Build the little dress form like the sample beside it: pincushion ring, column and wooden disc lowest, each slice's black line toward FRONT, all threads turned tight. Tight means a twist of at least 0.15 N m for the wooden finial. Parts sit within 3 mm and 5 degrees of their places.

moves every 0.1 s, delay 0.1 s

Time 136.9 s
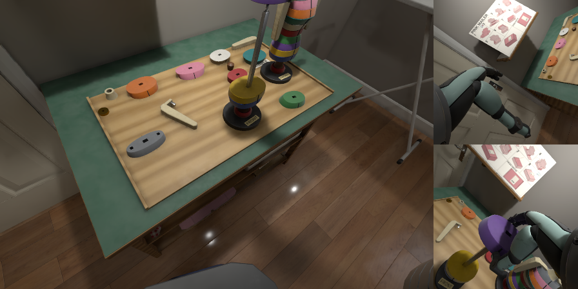C557 R530537364482598506435483574076t515503593i519592603m502592607e602534301 L391513283498598517515518403081t513522597i518400598m503399599e376518197 E486543

hold
R500499499
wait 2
R499499500501498501500
R499500500502496501500
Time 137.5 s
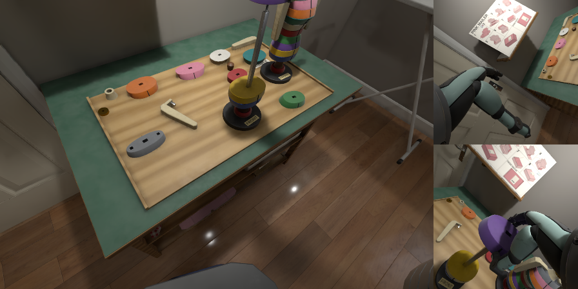C557 R530537364482598506435483574076t515503593i519592603m502592607e602534301 L391513283498598517515518403081t513522597i518400598m503399599e375518197 E486543

R499501501502496501500
R499501501502496501500
R500503500501497501500
R500507499501498501500
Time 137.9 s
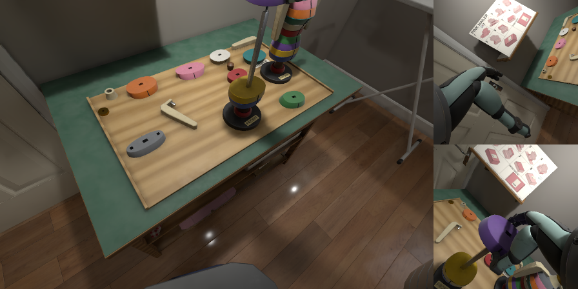C557 R529538364480598508432481570076t515503593i519592603m502592607e602536302 L391513283498598517515518403081t513522597i518400598m503399599e375518197 E486543

R500509499
R501509499
hold
R500500499
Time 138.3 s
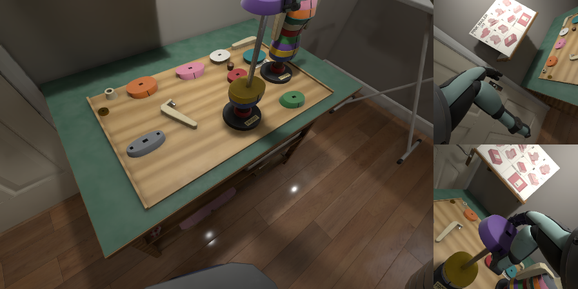C557 R529542365479597508430479568076t515503593i519592603m502592607e603538301 L391513283498598517515518403081t513522597i518400598m503399599e375518197 E486543

hold
hold
R501503499
R502508499499501501500e503502498
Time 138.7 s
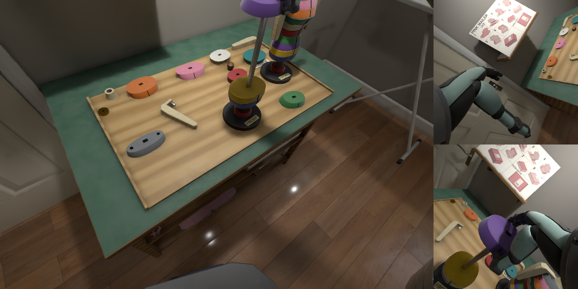C557 R529543365479597508430479568076t515503593i519592603m502592607e603538301 L391513283498598517515518403081t513522597i518400598m503399599e376518197 E486543

R502510499
R501510498
R501514499499500501500
R501511500497499503500
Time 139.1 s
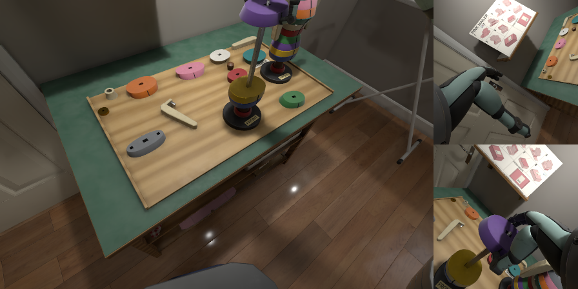C557 R529548365478597507431479569076t515503593i519592603m502592607e605539300 L391513283498598518515518403081t513522597i518400598m503399599e375518197 E486543

R501506500494499506500
R501503500492499509500
R501502500491499510500
R501503500491499510500
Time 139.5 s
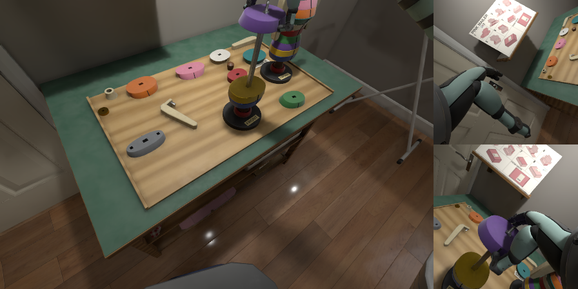C557 R529551365468595498432479570076t515503593i519592603m502592607e605542300 L391513283498598518515518403081t513522597i518400598m503399599e375518197 E486543

R501504500491499510500
R501506500491499510500
R501506500491499510500
R501509500491500509500
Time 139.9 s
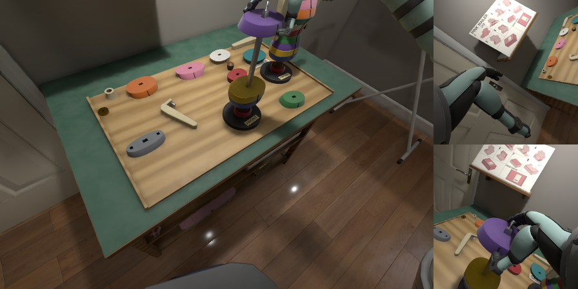C557 R529553365454588485434478572076t515503593i520591603m501592607e605546300 L391513283498598517515518403081t513522597i518400598m503399599e375518197 E486543

R501521500494500506500
R500533499497500503500
R500542499
R500548500
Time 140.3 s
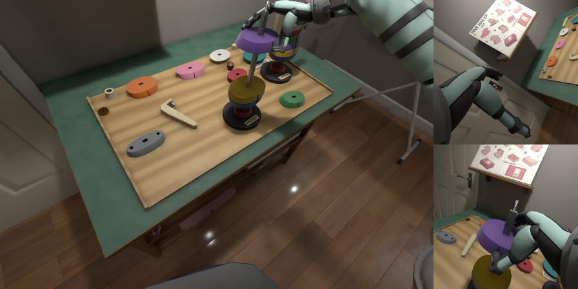C557 R529562365448582478436478573076t515503593i520591603m501592607e606553299 L391513283498598518515518403081t513522597i518400598m503399599e375518197 E486543

R500548499i499492502
R500545499i499490502
R500537499
R500528499
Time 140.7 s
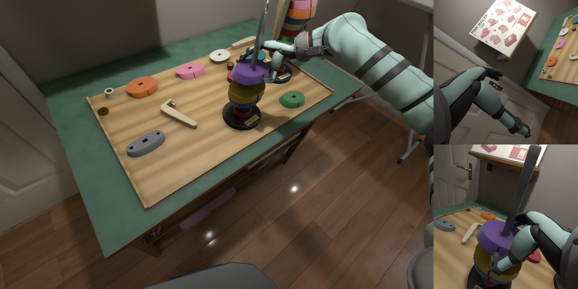C557 R529585365448582478436479573075t515503593i520589603m501591607e607564297 L391513283498598517515518403081t513522597i518400598m503399599e375518197 E486543

R500519499
R500512499e498504500
R500506499
hold
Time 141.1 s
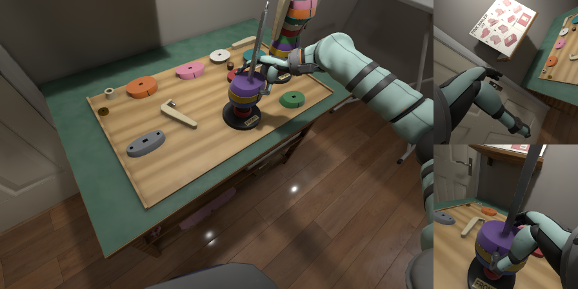C557 R529593365447582478436478573075t515502593i521590603m501592607e606568296 L391513283498598518515518403081t513522597i518400598m503399599e375519197 E486543

hold
hold
Rt500501500i501507497m500509498
Ri502510495m500518493
Rt499500500m500519492
